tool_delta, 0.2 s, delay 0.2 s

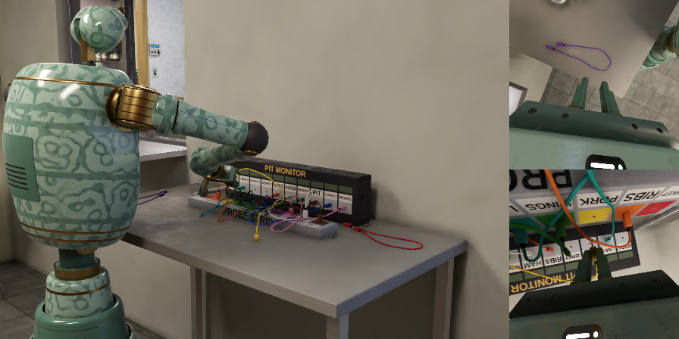R -74 393 1928, 42 50 76, -87 1 48, 11. L -513 227 2079, 25 96 -15, -51 0 -86, 23. Base. Camera 1311, 0 18 98, 100 0 0

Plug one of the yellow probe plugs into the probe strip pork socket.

R526514501500500500489 L500500500
